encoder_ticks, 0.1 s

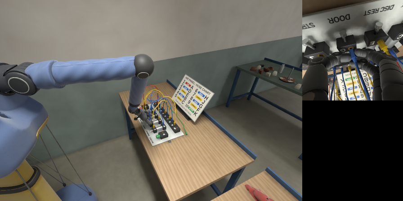R joints 1 97 -59 111 -14 -48 84, 417 -848 914, 33 -55 -77, 95 20 26, 0, tips 0 -14 158, 15 14 161, -15 3 156. Torso joints 927. Base. Camera -621 -824 1847, 82 -2 -57, -4 -100 -2
2060,3152,1373,3316,1894,1498,3006,0,0,-14,158,15,14,161,-15,3,156,927,0,0,2048

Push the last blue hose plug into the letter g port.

2061,3150,1374,3316,1891,1494,3007,0,0,-13,158,15,12,161,-15,3,156,926,0,0,2048
